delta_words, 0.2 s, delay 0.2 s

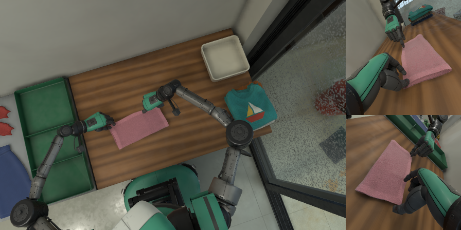R -96 1127 219, -1 100 -1, -94 -2 -35, 52, tips 15 1 124, 14 92 125, 6 43 74, -10 41 66, -21 39 59. L -300 1140 136, 36 93 -2, -79 30 -54, 4, tips 14 -33 125, 16 -60 125, 6 -44 75, -10 -40 66, -21 -39 60. Base. Camera 1164, 0 99 17, 100 0 0

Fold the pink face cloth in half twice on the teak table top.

R left 12 up 16 near 23 tipaway 2 ccw 1 tipleft 1 open 1t500500500i500501500m500500500r500500500l501500500 L down 1 open 2t500502500i500499500m500500500r500500500l500500500 B500500500
